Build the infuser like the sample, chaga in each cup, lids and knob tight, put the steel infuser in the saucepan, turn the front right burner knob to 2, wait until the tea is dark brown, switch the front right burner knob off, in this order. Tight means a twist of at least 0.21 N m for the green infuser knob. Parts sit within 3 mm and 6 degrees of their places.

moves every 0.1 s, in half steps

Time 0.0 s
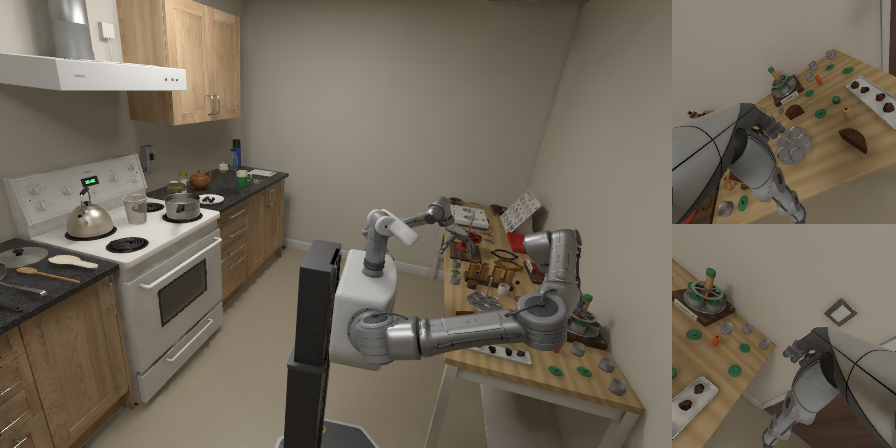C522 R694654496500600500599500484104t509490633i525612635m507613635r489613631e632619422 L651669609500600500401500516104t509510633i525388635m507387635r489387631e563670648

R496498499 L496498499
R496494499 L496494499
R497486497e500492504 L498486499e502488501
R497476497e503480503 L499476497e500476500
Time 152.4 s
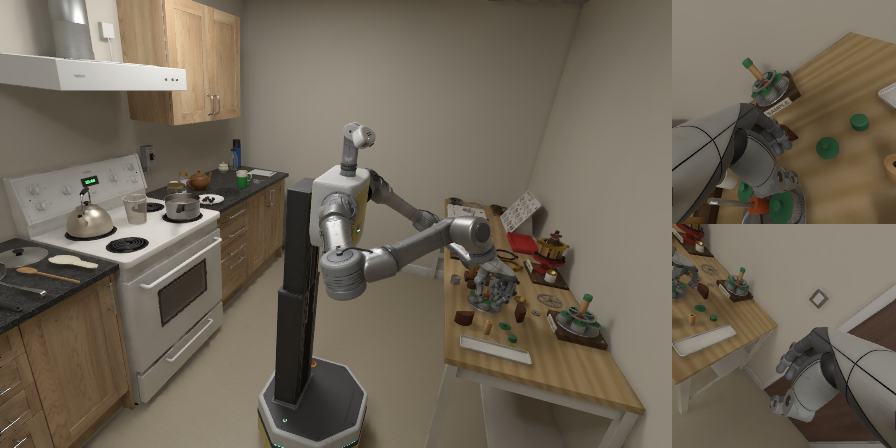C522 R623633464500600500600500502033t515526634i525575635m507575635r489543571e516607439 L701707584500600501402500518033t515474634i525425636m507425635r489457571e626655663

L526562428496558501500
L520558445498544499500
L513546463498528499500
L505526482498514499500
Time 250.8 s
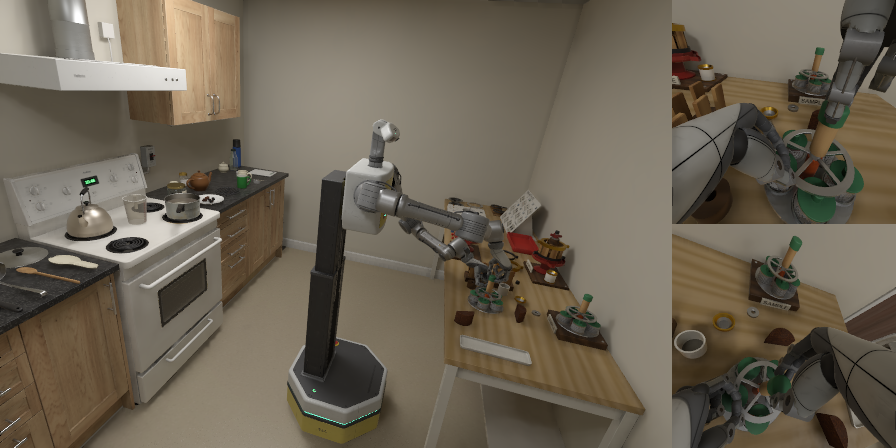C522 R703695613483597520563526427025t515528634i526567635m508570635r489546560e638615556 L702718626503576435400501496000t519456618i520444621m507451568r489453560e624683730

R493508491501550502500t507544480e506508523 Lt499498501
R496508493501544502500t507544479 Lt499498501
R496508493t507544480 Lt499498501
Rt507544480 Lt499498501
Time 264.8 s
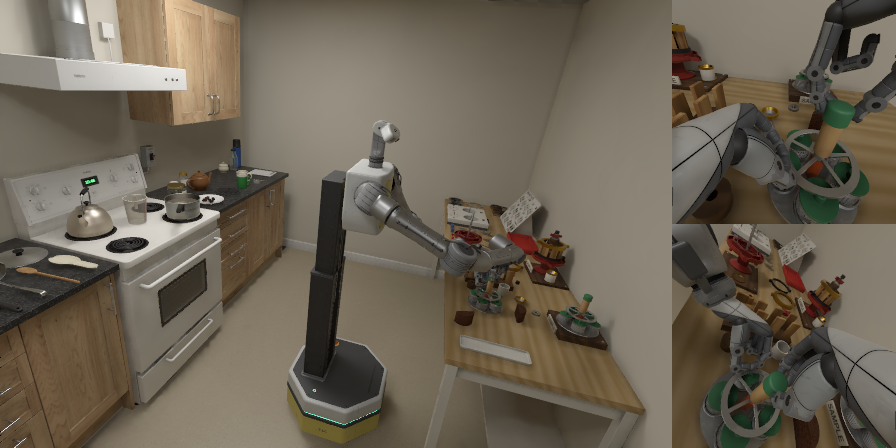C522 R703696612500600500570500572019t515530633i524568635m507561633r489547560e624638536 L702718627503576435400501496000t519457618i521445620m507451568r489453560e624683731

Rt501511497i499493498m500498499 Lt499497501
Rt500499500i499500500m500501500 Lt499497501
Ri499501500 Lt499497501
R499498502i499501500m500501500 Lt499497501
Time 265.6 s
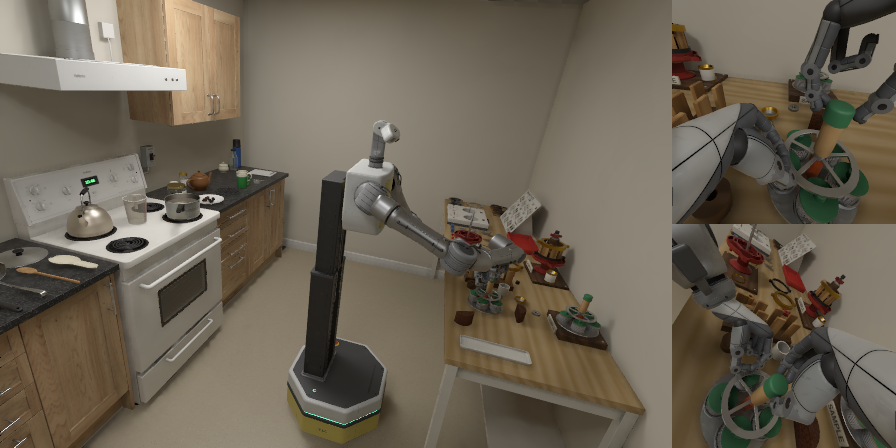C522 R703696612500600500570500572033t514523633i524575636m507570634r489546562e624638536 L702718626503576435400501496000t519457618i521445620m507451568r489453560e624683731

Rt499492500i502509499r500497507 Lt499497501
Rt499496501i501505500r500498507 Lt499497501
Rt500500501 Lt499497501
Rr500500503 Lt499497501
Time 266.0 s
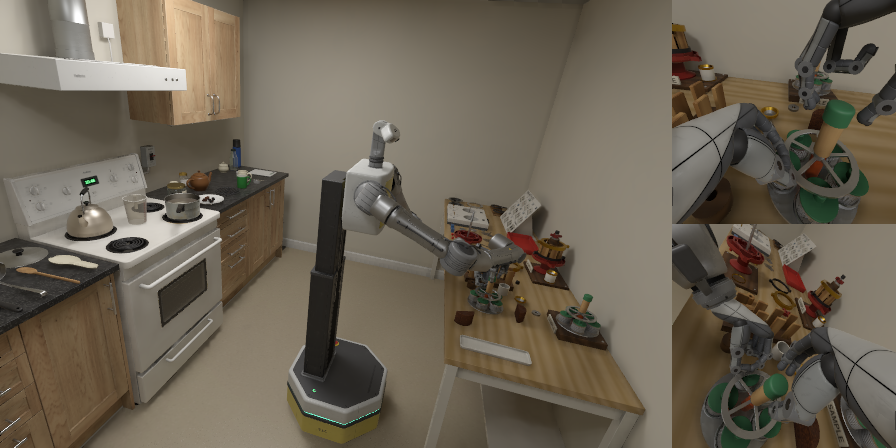C522 R703696612500600500570500572046t513519634i525581636m507581635r489543570e624638536 L702718626503576435400501496000t519457618i521445620m507451568r489453560e624683731

Rt500502500 Lt499497501
Lt499497501
Lt499497501
Lt499497501
Lt499497501
Lt499497501
Lt499497501
Lt499497501
Lt499497501
Lt499497501
R500496500 Lt499497501
R500478500 Lt499497501
R498456501500502500500 Lt499497501
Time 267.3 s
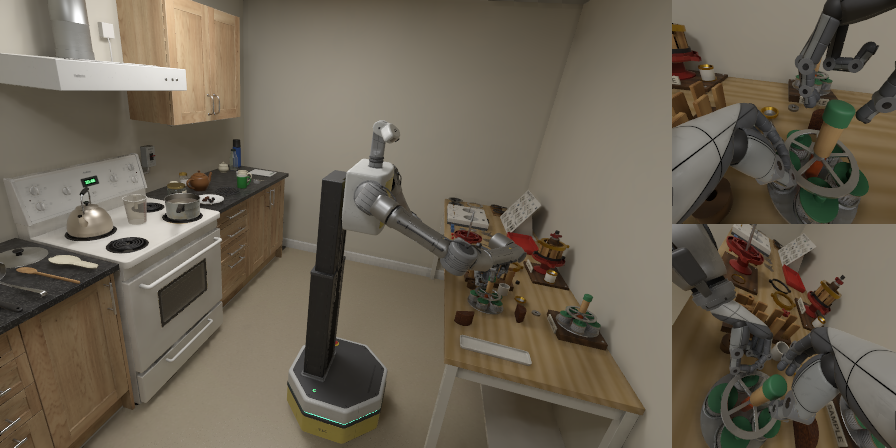C522 R704694612500600500570500572045t514520634i525581636m507582635r489543571e624637536 L702718626503576435400501496000t519457618i521445620m507451568r489453560e624683731

R498440501 Lt499497501
R498434501 Lt499497501
R500456500 Lt499497501
R500484500 Lt499497501
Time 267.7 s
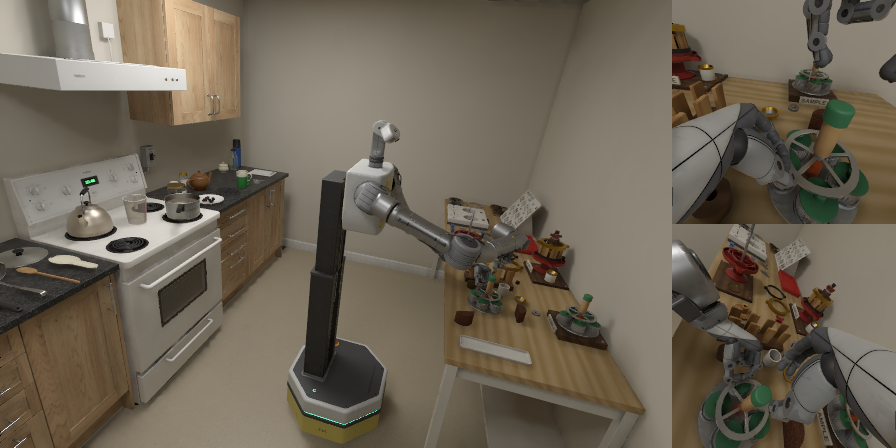C522 R703682612501600500571500571045t514520634i525581636m507582635r489543571e625631534 L702718626503576435400501496000t519457618i521445620m507451568r489453560e624683731

Lt499497501
Lt499497501
Lt499497501
Lt499497501
Lt499497501
R499498504502498499500 Lt499497501
R497496511506496500500 Lt499497501
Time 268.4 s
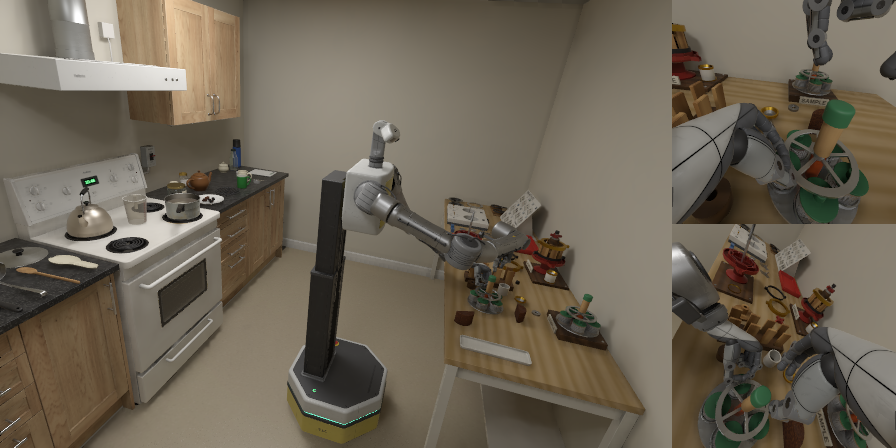C522 R703682613500600500570500571045t514520634i525581636m507582635r489543571e625631534 L702718626503576435400501496000t519457618i521445620m507451568r489453560e624683731

R495494518508494500500e502506506 Lt499497501
R493492527512494499500e502506506 Lt499497501
R491486536516492500500e502508508 Lt499497501
R491484542520490498500e500514508 Lt499497501
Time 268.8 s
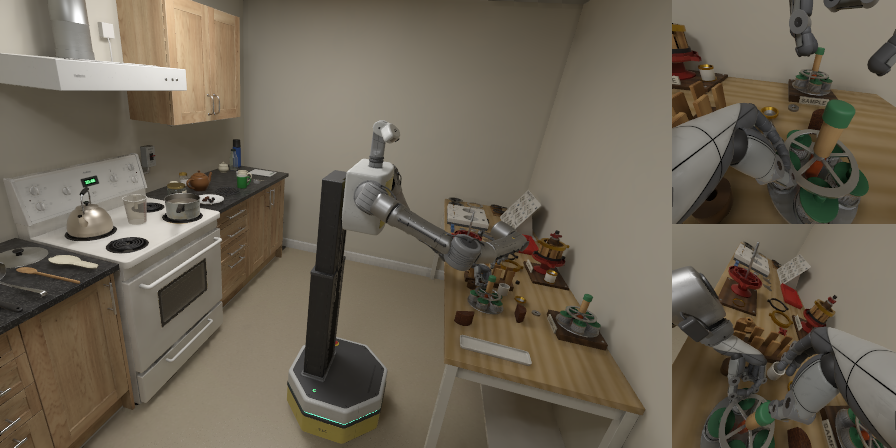C522 R702680618500600508567494574045t514520634i525581636m507582635r489543571e625632535 L702718626503576435400501496000t519457618i521445620m507451568r489453560e624683731

R492478546524490497500e501516510 Lt499497501
R491474550526490497500e499520511 Lt499497501
R492468552530490496500e499522513 Lt499497501
R495462555534492495500e497524513 Lt499497501
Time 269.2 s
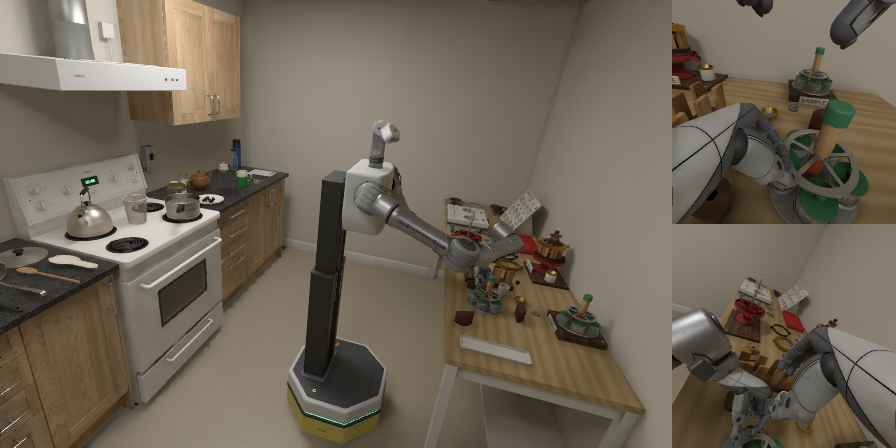C522 R700674631501596528560477577045t514520634i525581636m507582635r489543571e625635537 L702718626503576435400501496000t519457618i521445620m507451568r489453560e624683731

R500458552536494494500e498526515 Lt499497501
R505454548540498493500e499528517 Lt499497501
R512450544542502493500e497532519 Lt499497501
R521448538542506494500e495532520 Lt499497501
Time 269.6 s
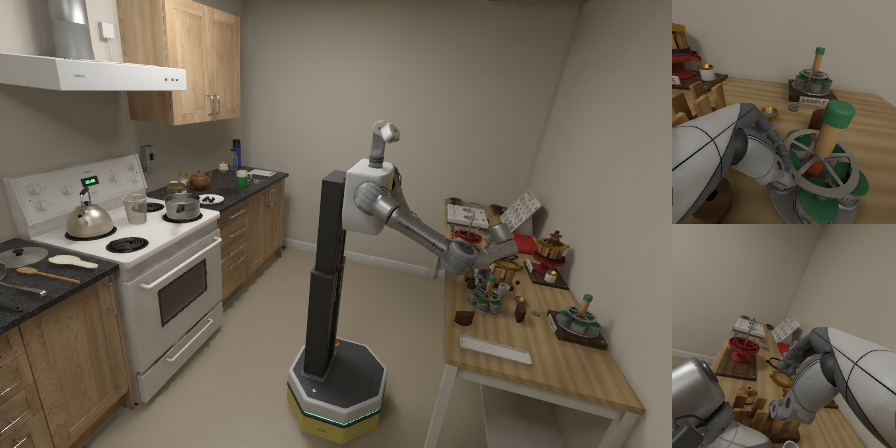C522 R702663643505584554557453568045t514520634i525581636m507582635r489543571e625640540 L702718626503576435400501496000t519457618i521445620m507451568r489453560e624683731

R528452527540512495500e496534522 Lt499497501
R536458519539518497500e494536522 Lt499497501
R546466508537524500500e492538523 Lt499497501
R553480496536528502500e491540525 Lt499497501
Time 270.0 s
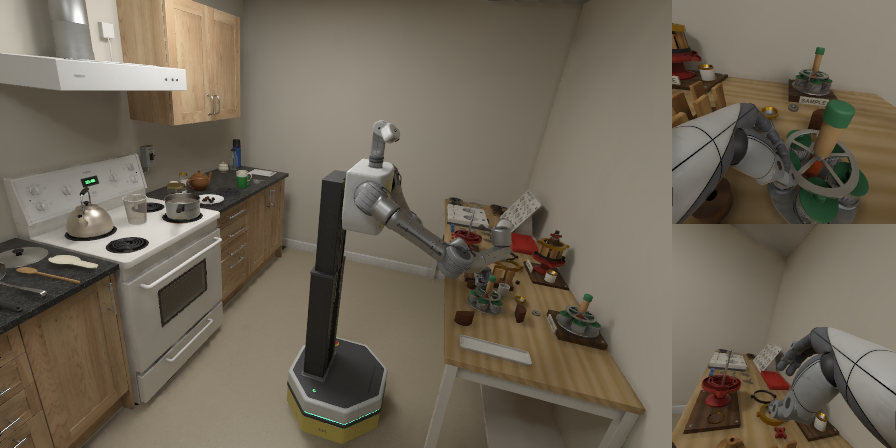C522 R709654648512568572561438548045t514520634i525581636m507582635r489543571e624646544 L702718626503576435400501496000t519457618i521445620m507451568r489453560e624683731

R558500486531532508500e489540526 Lt499497501
R561520481524534512500e489540528 Lt499497501
R555544482515534517500e490538532 Lt499497501
R541566499500530515500e494534537 Lt499497501
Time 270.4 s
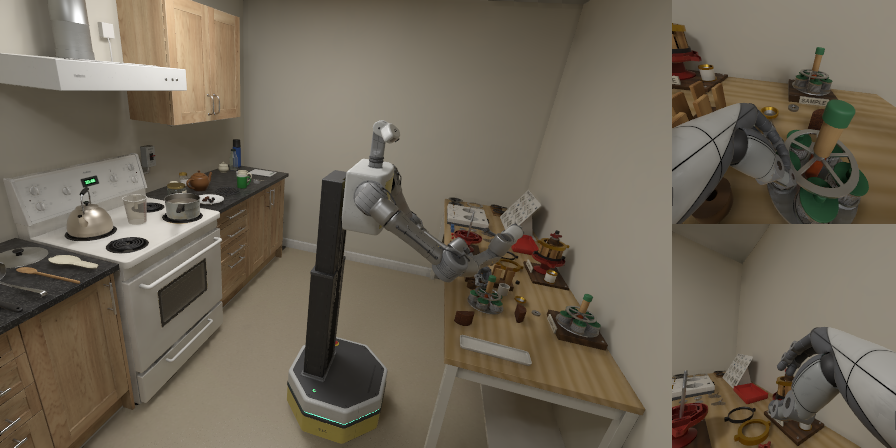C522 R724656645527553580576437517045t514520634i525581636m507582635r489543571e622653550 L702718626503576435400501496000t519457619i521445620m507451568r489453560e624683731

R522580519481520507500e499526540 Lt499497501
R505582534469508500500e504516538 Lt499497501
R496572537459498495500e509502533 Lt499497501
R495558526453490486500e515488525 Lt499497501
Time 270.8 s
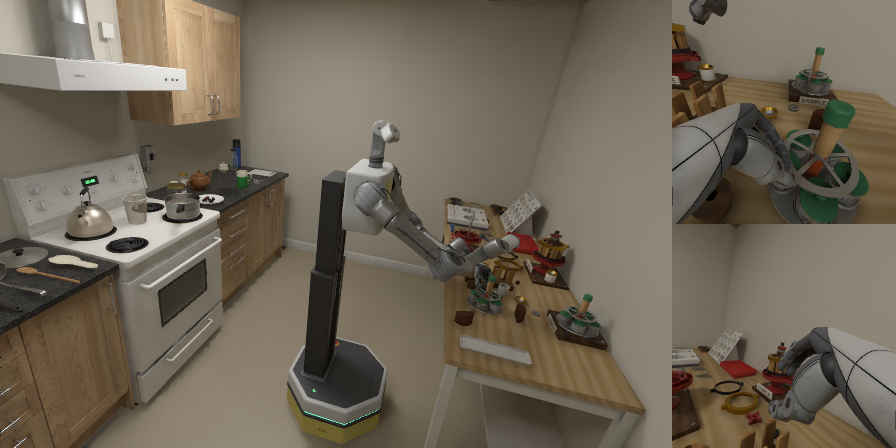C522 R727672650531566569578441520045t514520634i525581636m507582635r489543571e623657557 L702718626503576435400501496000t519457618i521445620m507451568r489453560e624683731

R497542518448484477500e519476517 Lt499497501
R501534510445478474500e523468514 Lt499497501
R500530508445474474500e525464514 Lt499497501
R498530507447472473500e524464512 Lt499497501
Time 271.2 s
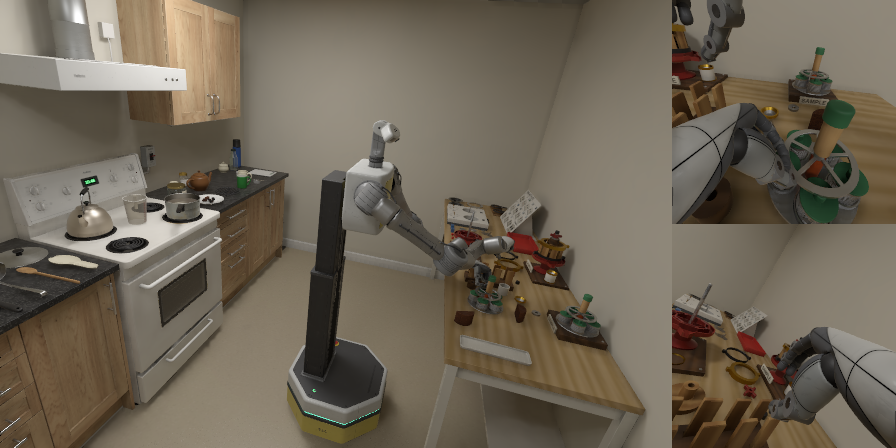C522 R727683653537583541561445557045t514520634i525581636m507582635r489543571e627651561 L702718626503576435400501496000t519457618i521445620m507451568r489453560e624683731

R495528505449468473500e522464512 Lt499497501
R492526502451466474500e522462511 Lt499497501
R492524494454466478500e521462509 Lt499497501
R493520481458466483500e517462501 Lt499497501
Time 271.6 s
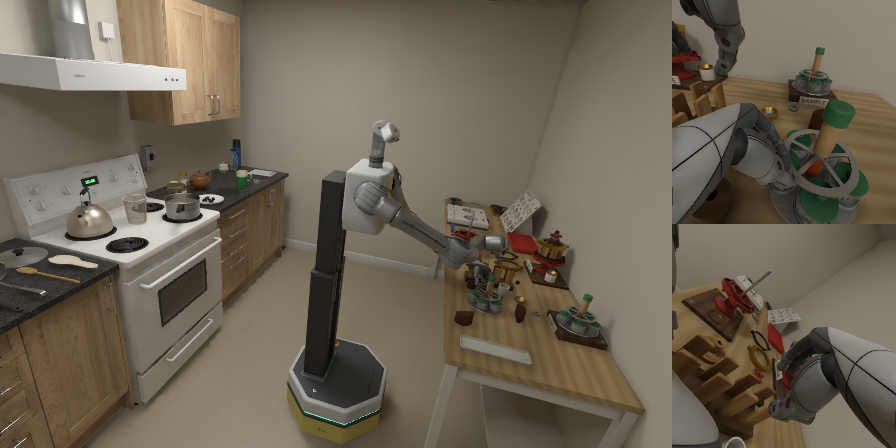C522 R726690653546587520534463586045t514520634i525581636m507582635r489543571e631645563 L702718626503576435400501496000t519457619i521445620m507451568r489453560e624683731

R488514472461466488500e515462496 Lt499497501
R484512465457462489500e515460494 Lt499497501
R487512452442456487500e517456501 Lt499497501
R494512433423448484500e518454512 Lt499497501
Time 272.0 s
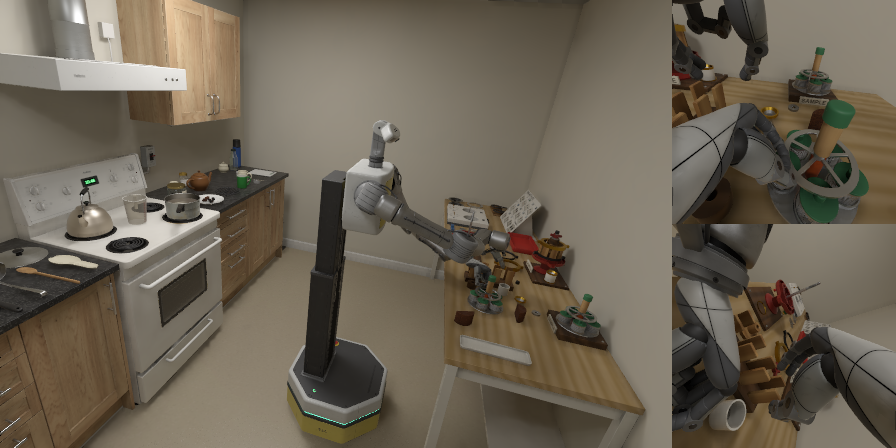C522 R724693646551586507508488599045t514520634i525581636m507582635r489543571e634637561 L702718626503576435400501496000t519457618i521445620m507451568r489453560e624683731

R500502419413444485500e520452521 Lt499497501
R502488412414440489500e521450523 Lt499497501
R502474410417438494500e519450522 Lt499497501
R498462411421440501500e514456521 Lt499497501
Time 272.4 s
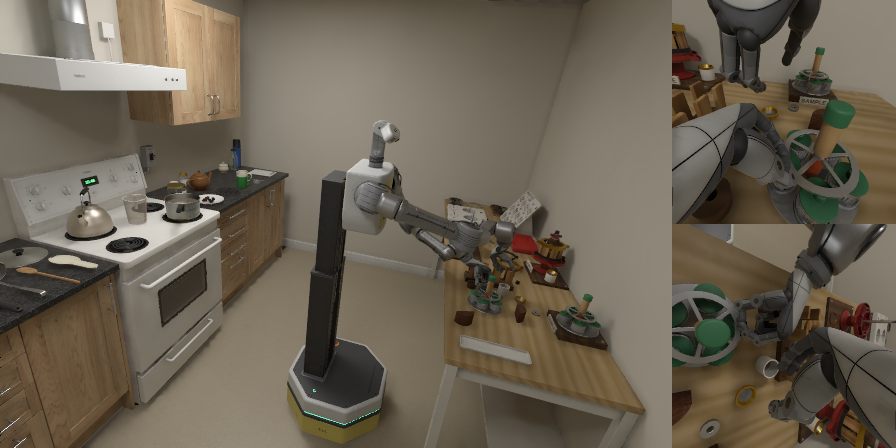C522 R724692628563575481468547582045t514520634i525581636m507582635r489543571e638627564 L702718626503576435400501496000t519457618i521445620m507451568r489453560e624683731

R497454416426442508500e513456525 Lt499497501
R495448422431446513500e514456527 Lt499497501
R490450436441450519500e509460524 Lt499497501
R480462452456454527500e506474523 Lt499497501
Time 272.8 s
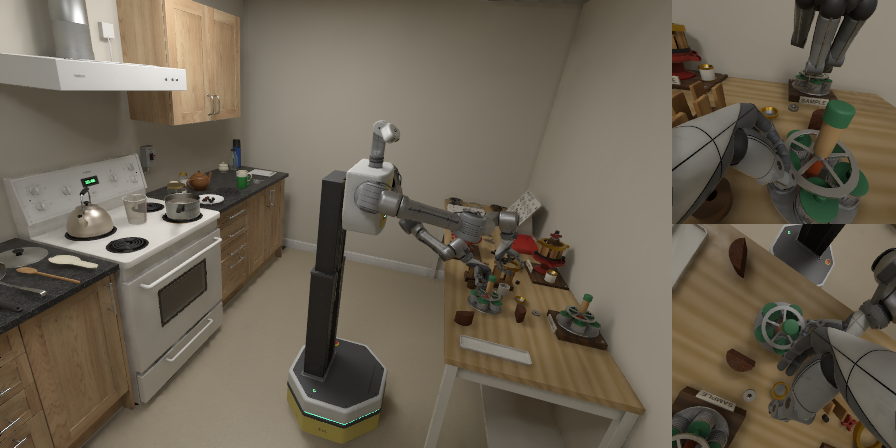C522 R723681610569567474436574521045t514520634i525581636m507582635r489543571e640617567 L702718626503576435400501496000t519457619i521445620m507451568r489453560e624683731

R472482473474458534500e504486522 Lt499497501
R464500491490462538500 Lt499497501
R461508501498464538500 Lt499497501
R460510505501466535500 Lt499497501
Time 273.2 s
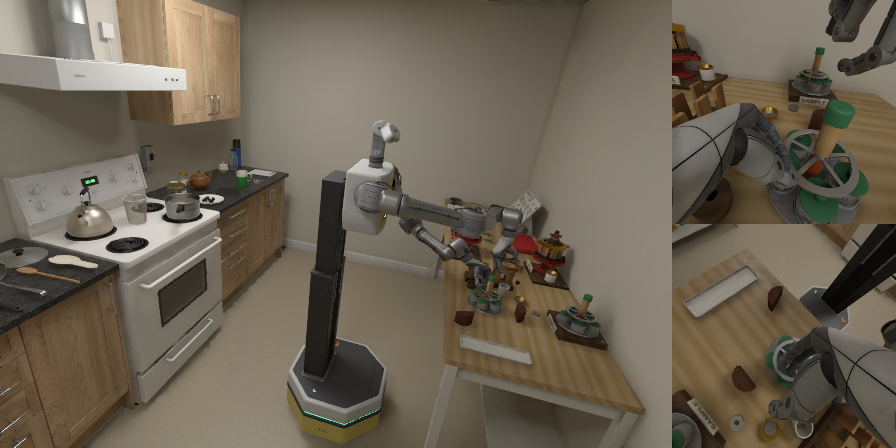C522 R715680607555582486417555490045t514520634i525581636m507582635r489543571e641615569 L702718626503576435400501496000t519457619i521445620m507451568r489453560e624683731

R461508509505470532500 Lt499497501
R465504508508472529500 Lt499497501
R469502507509474526500 Lt499497501
R472502506508478523500 Lt499497501
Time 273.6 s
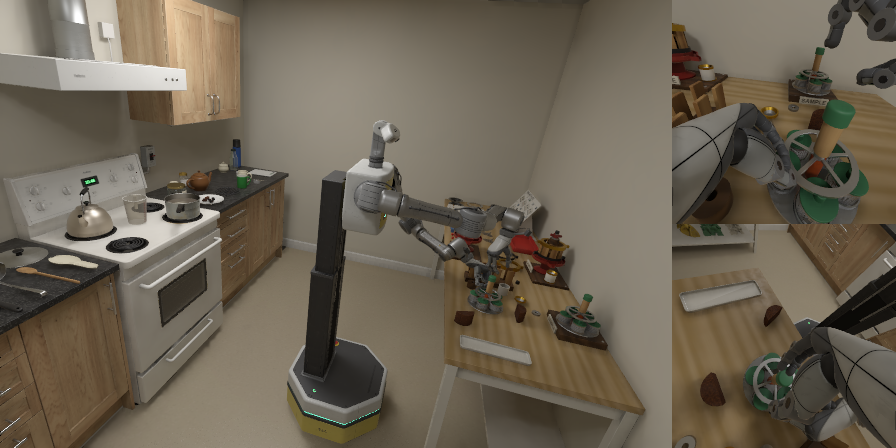C522 R706682610538593501411536473045t514520634i525581636m507582635r489543571e641616570 L702718626503576435400501496000t519457619i521445620m507451568r489453560e624683731

R477500506507482519500 Lt499497501
R481500505506486515500e501496510 Lt499497501
R487500504505490511500 Lt499497501
R490498501502494506500 Lt499497501
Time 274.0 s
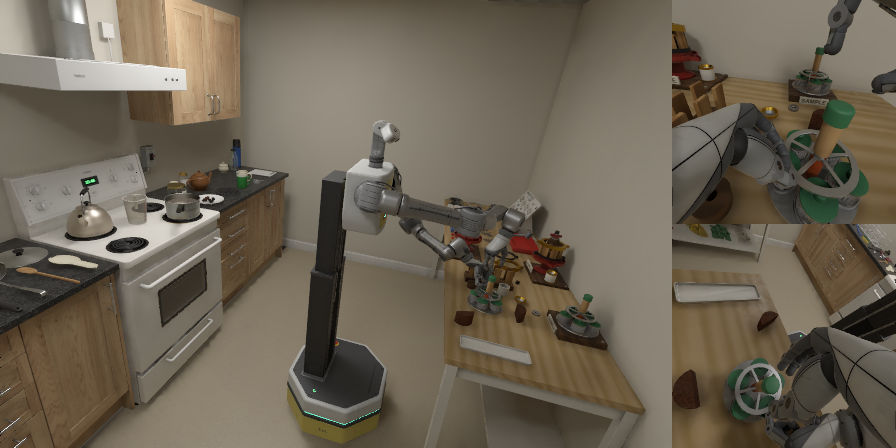C522 R702682612527596509411528465045t514520634i525581636m507582635r489543571e641615571 L702718626503576435400501496000t519457619i521445620m507451568r489453560e624683731

R494500500501496504500 Lt499497501
Lt499497501
R499500498 Lt499497501
Lt499497501
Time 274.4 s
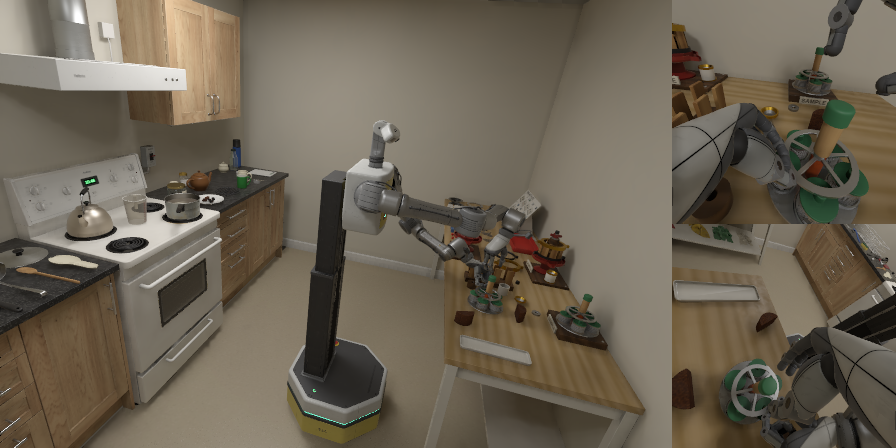C522 R701682612524596510411526463045t514520634i525581636m507582635r489543571e641615571 L702718626503576435400501496000t519457619i521445620m507451568r489453560e624683731

Lt499497501
R499510498t500502500i500498500m499498500e500498506 Lt499497501
R499534496499500498500t500507499i500496499m499497500e500500508 Lt499497501
R497550497t500501500i500498500m500500501e499512511 Lt499497501
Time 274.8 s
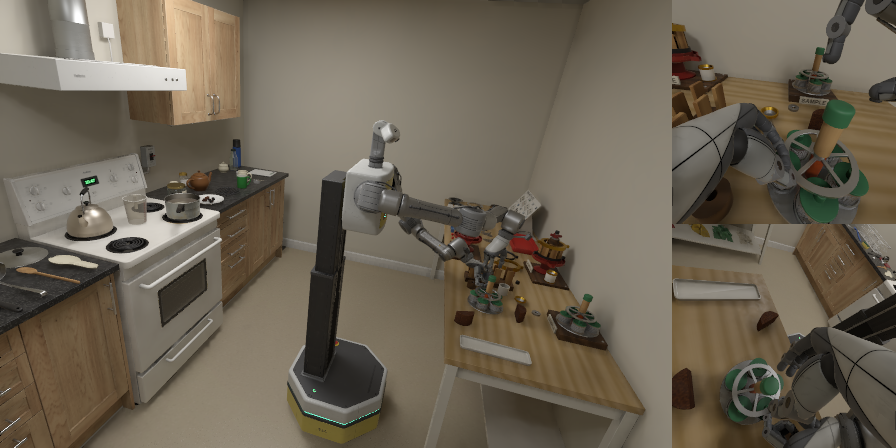C522 R701685612525596510411527463041t514522634i525579636m507580635r489543571e641615572 L702718626503576435400501496000t519457619i521445620m507451568r489453560e624683731

R498550499t500499500m500499500e498526515 Lt499497501
R499542498t500498500e496526514 Lt499497501
R499532496e499518513 Lt499497501
R498520499 Lt499497501
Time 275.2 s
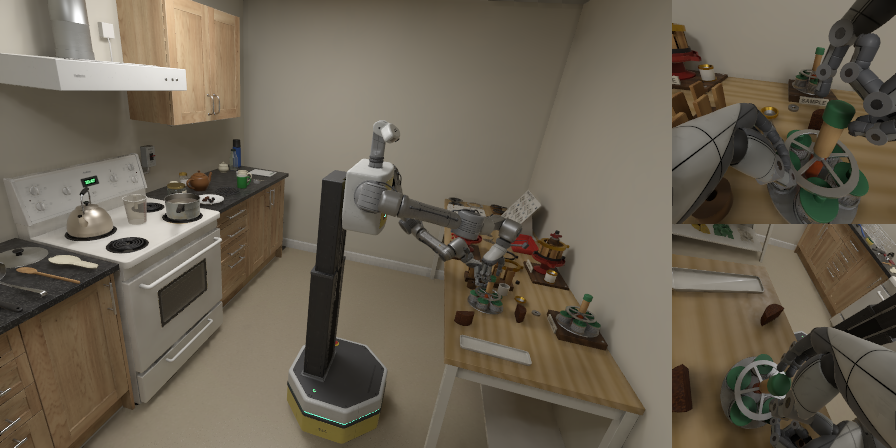C522 R701695612525596510411527463041t514522634i525579636m507579635r489543571e641620574 L702718626503576435400501496000t519457619i521445620m507451568r489453560e624683731

R498508499 Lt499497501
Lt499497501
Lt499497501
Lt499497501
Rt500503500i500496499m500497500 Lt499497501
Rt501504500i500494499m500495500 Lt499497501
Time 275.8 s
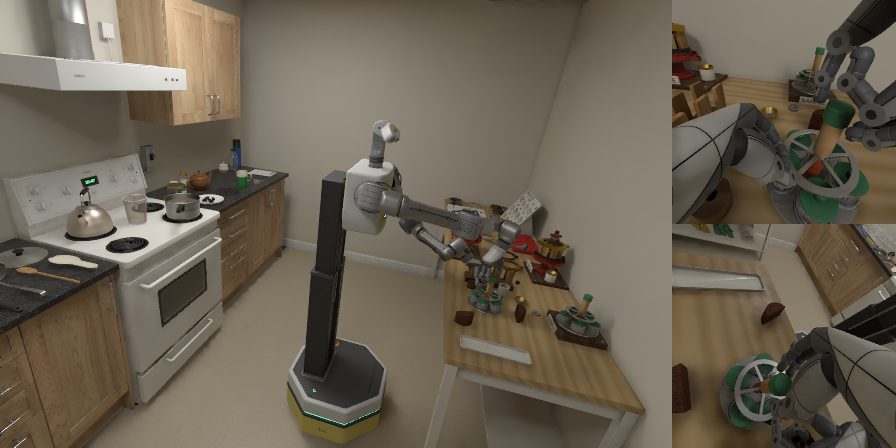C522 R701696612525596510411527463039t514523634i525578636m507578635r489543571e641620574 L702718626503576435400501496000t519457619i521445620m507451568r489453560e624683731

Rt501504500i500495500 Lt499497501
Rt501504500i500496500m500495500 Lt499497501
Ri500496500m500496500 Lt499497501
Rt500503500i501500500m500495500 Lt499497501
Rt500505499i500498499m500498499 Lt499497501
Rt502521494i499490497m500491496r500500498 Lt499497501
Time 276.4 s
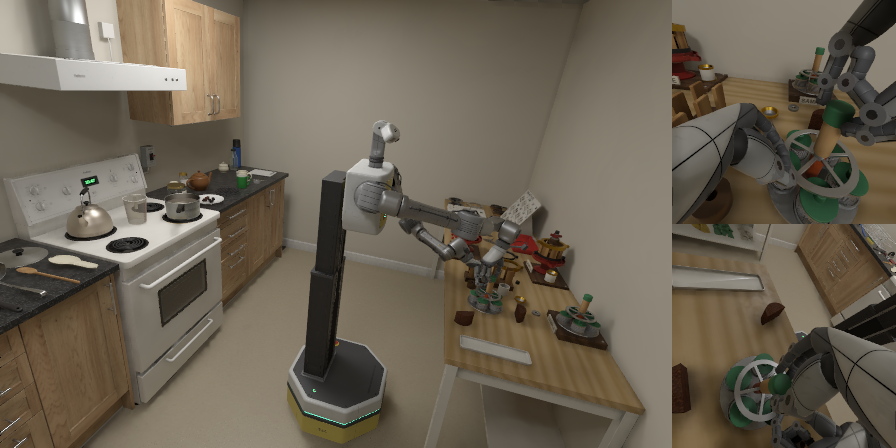C522 R701696612525596510411527463029t515527634i526573635m507572636r489543571e641620574 L702718626503576435400501496000t519457619i521445620m507451568r489453560e624683731

Rt503529490i498486496m500487494r500500497 Lt499497501
Rt502527491r500500497 Lt499497501
Rt502528491i498486496m499486495r500500497 Lt499497501
R497500497t503528490i498485496r500500497 Lt499497501
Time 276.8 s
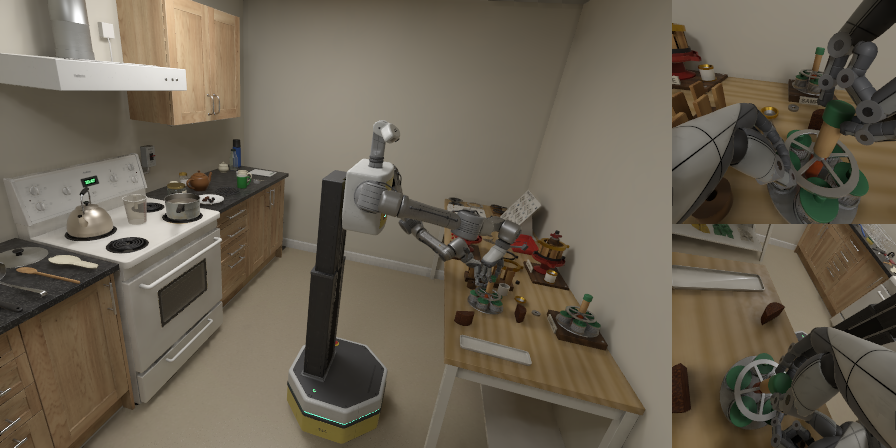C522 R701696612525596510411527463025t515530634i526571635m507571634r489543567e641620574 L702718626503576435400501496000t519457619i521445620m507451568r489453560e624683731

Rt503529490r500500497 Lt499497501
R497500497t503531489r500501497 Lt499497501
Rt504535486i497484494m500485493r500501497 Lt499497501
R497500497t504537484i497483494m500484493r500501497 Lt499497501
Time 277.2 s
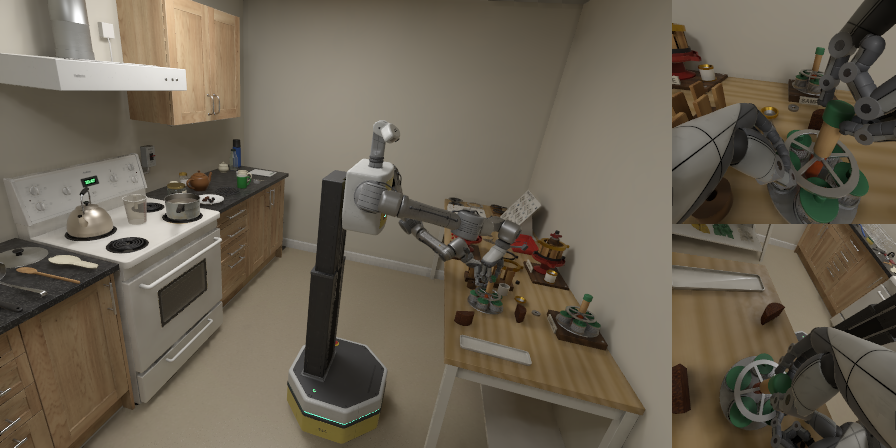C522 R701696612525596510411527463025t515529634i526570635m506570634r489544563e641620574 L702718626503576435400501496000t519457619i521445620m507451568r489453560e624683731

Rt504540482i497481493m500483492 Lt499497501
R495500497t504540483r500501498 Lt499497501
R495500495t504539483 Lt499497501
Rt504540483r500502499 Lt499497501
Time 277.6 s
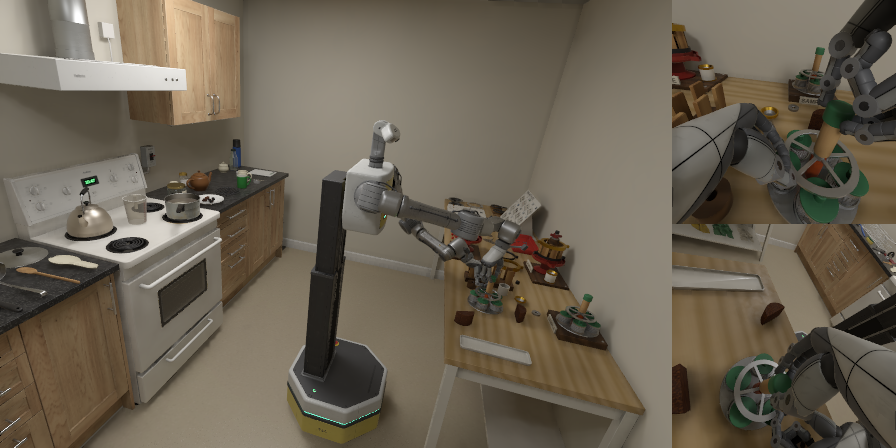C522 R701696612525596510411527463024t515529634i526569635m507569634r489545561e640620574 L702718626503576435400501496000t519457619i521445620m507451568r489453560e624683731

R495502497502510499500t505540482m499484493 Lt499497501
R496504499502532499500t505540482 Lt499497501
R494506500500552500500t505540482 Lt499497501
R494506502500568500500t505540482 Lt499497501
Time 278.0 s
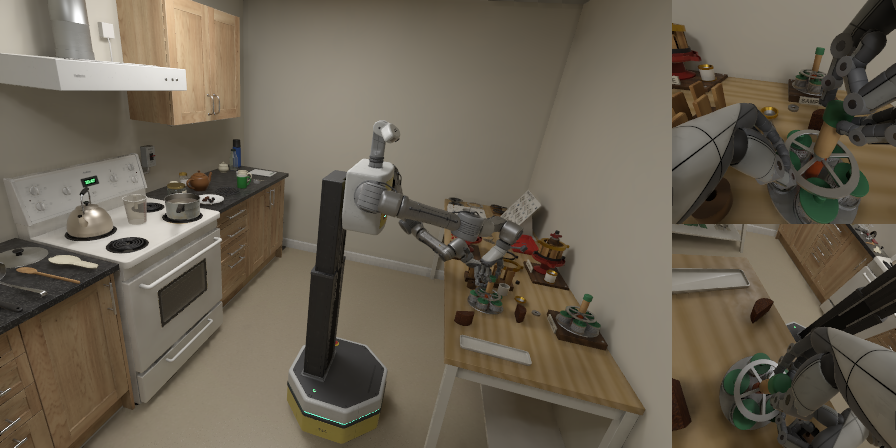C522 R701696612526596506406527477024t515529634i527569635m506569634r489547560e640621573 L702718626503576435400501496000t519457619i521445620m507451568r489453560e624683731

R497504505502578499500t505540482i496483494 Lt499497501
R500504506502582499500t505540482i496485495e497504488 Lt499497501
R502504508502568499500t504539483m500481493 Lt499497501
R504504507501536498500t504538483 Lt499497501
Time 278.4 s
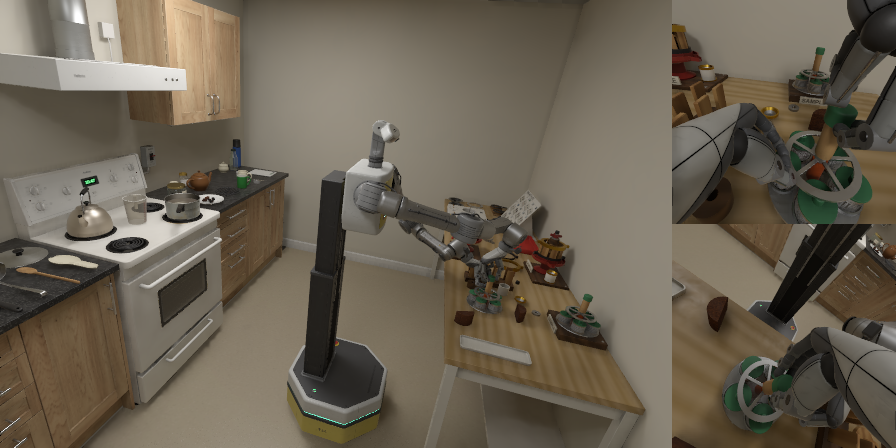C522 R700696611525596491408527529022t515531633i526565634m506573634r489547560e640622571 L702718627503576435400501496000t519456619i521445620m507451568r489453560e624683731

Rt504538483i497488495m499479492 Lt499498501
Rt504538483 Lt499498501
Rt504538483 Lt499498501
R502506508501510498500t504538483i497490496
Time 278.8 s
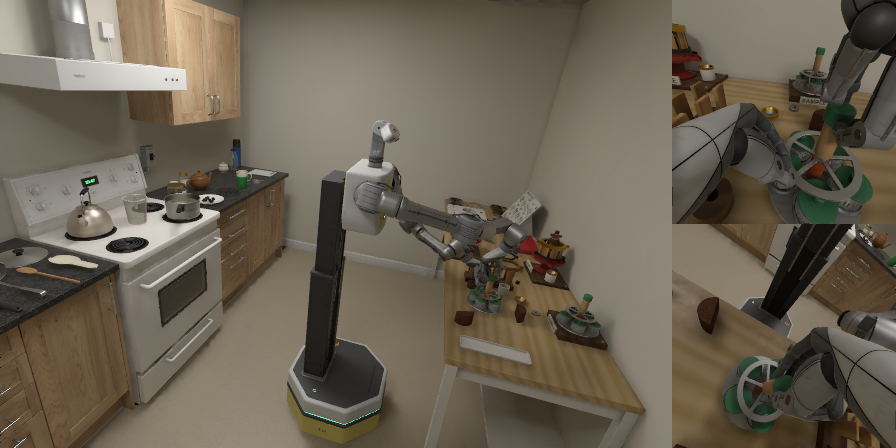C522 R700696611524596489411527538021t515531633i526564633m508572634r489547560e640622570 L702718627503576435400501496000t519456619i521445620m507451568r489453560e624683731

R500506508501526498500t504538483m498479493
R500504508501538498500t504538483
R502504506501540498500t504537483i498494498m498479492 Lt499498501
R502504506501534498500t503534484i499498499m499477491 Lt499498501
